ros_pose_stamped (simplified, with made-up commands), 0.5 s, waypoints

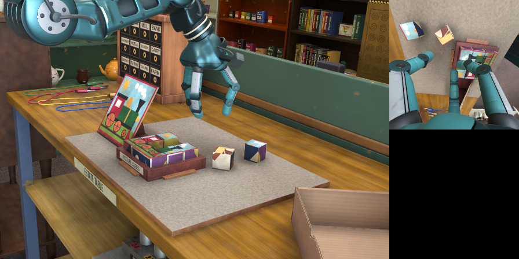R 474 181 131, -1 0 -100, -100 1 1, 38, tips 0 -54 152, 12 7 152, -12 7 153. Base. Camera 241 -718 406, 23 92 -33, 97 -22 4
pose: {position: {x: 0.4742, y: 0.1814, z: 0.1314}, orientation: {x: 0.704, y: -0.710, z: -0.005, w: 0.002}}
gripper: {position: 0.0383}
thumb: {thumb_x: 0.0000, thumb_y: -0.0544, thumb_z: 0.1524}
index: {index_x: 0.0122, index_y: 0.0070, index_z: 0.1520}
middle: {middle_x: -0.0120, middle_y: 0.0069, middle_z: 0.1528}
base: {forward: 0.0000, left: 0.0000, turn_left: 0.000}

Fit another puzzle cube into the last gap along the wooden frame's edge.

pose: {position: {x: 0.6219, y: 0.1977, z: 0.1810}, orientation: {x: 0.570, y: -0.822, z: 0.003, w: 0.003}}
gripper: {position: 0.0387}
thumb: {thumb_x: 0.0000, thumb_y: -0.0546, thumb_z: 0.1523}
index: {index_x: 0.0114, index_y: 0.0072, index_z: 0.1520}
middle: {middle_x: -0.0124, middle_y: 0.0077, middle_z: 0.1520}
